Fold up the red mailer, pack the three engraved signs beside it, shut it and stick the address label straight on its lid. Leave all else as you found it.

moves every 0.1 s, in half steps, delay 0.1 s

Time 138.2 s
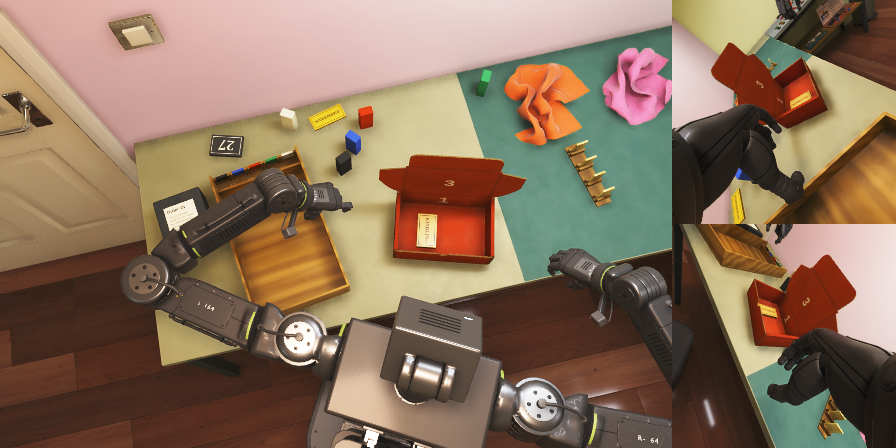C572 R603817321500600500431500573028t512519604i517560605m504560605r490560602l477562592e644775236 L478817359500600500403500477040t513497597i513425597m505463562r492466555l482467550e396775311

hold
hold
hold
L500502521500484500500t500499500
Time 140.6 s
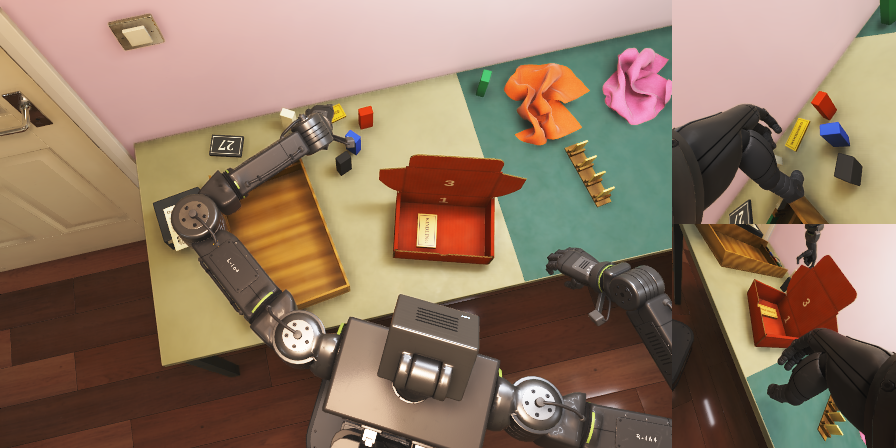C572 R602817322500600500431500573028t512519604i517560605m504560605r490560602l477562592e644775236 L477824415500600499496499400039t513496597i513425597m505463562r492466555l482467550e417777341

L499506573502450501500
L499508573502450501500
L498512571502450501500
L498524570502452501500
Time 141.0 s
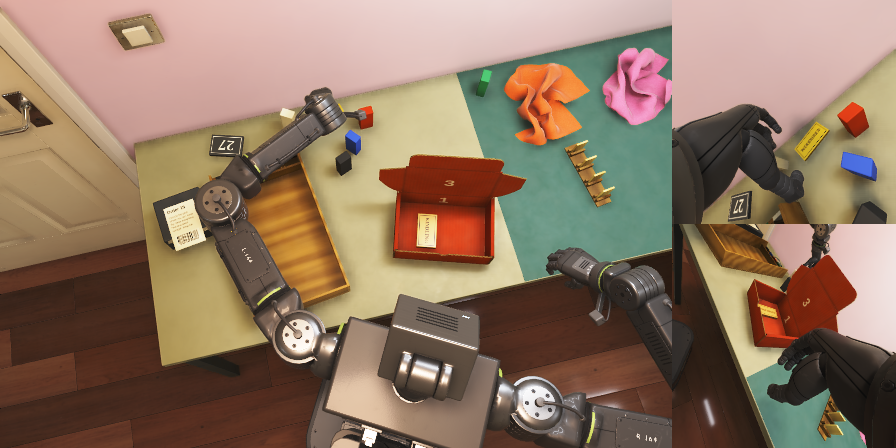C572 R602817322500600500431500573028t512519604i517560605m503560605r490560602l477562592e644775236 L477825427500600499524499403039t513496597i513425597m505463562r492466555l482467550e427778349

L496542564502458501500e582516538
L494574550502470499500e569526529
L494600535
L494600521
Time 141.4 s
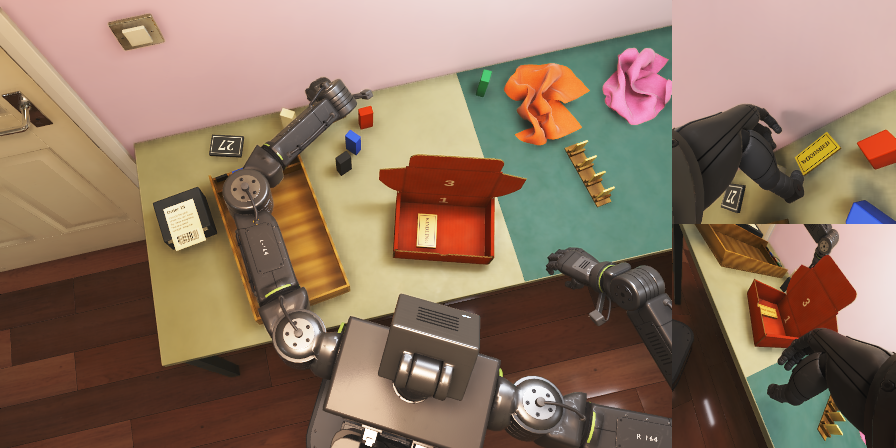C572 R602817322500600500431500573028t512519604i517560605m504560605r490560602l477562592e644775236 L476833437500600499544499410039t513496597i513425597m505463562r492466555l482467550e440780355

L495580510
L495546504
hold
L499506498
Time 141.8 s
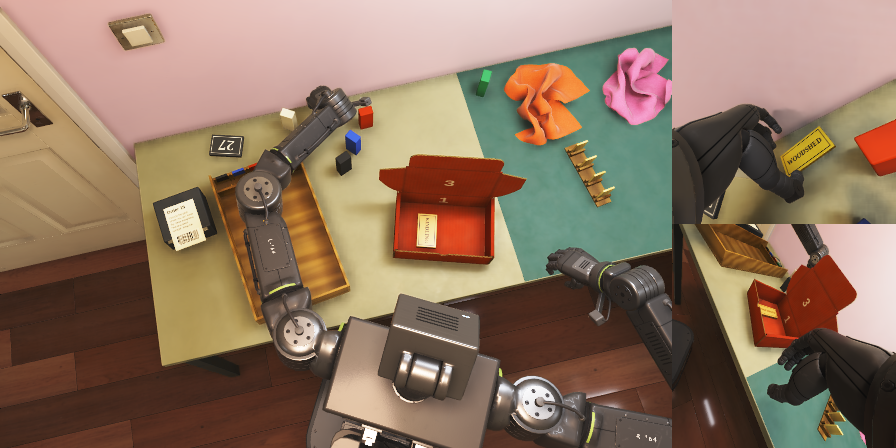C572 R602817322500600500431500573028t512519604i517560605m503560605r490560602l477562592e644775236 L476846439500600500545500411039t513496597i513425597m505463562r492466555l482467550e444786356

hold
hold
hold
L493518504
L490540509500502500500
